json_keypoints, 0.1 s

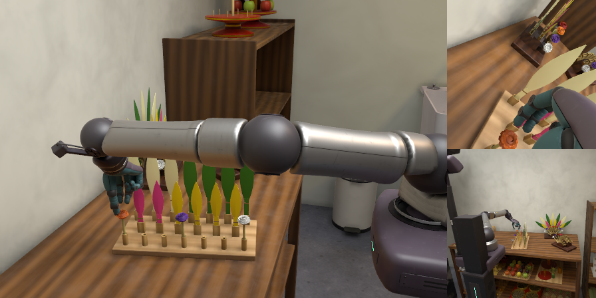R 726 37 132, 0 0 -100, 21 -98 0, 39, tips 15 20 124, 23 74 125, 6 74 125, -10 40 66, -21 39 60. Base. Camera 222 847 619, 27 -89 -35, -96 -29 -1
{"arm": {"points": [726.1, 36.8, 252.4, 720.1, 65.8, 132.4, 732.5, 7.9, 132.4], "thumb": [14.9, 19.6, 124.1], "index": [23.5, 73.7, 125.3], "middle": [6.2, 73.8, 124.9], "ring": [-9.9, 40.1, 65.8], "little": [-21.3, 39.5, 59.6]}, "base": [0.0, 0.0, 0.000]}

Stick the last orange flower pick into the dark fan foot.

{"arm": {"points": [726.8, 33.9, 252.5, 720.8, 62.9, 132.5, 733.2, 5.2, 132.5], "thumb": [14.3, 19.3, 124.1], "index": [23.4, 73.5, 125.5], "middle": [5.6, 73.3, 125.0], "little": [-21.0, 39.5, 59.7]}}
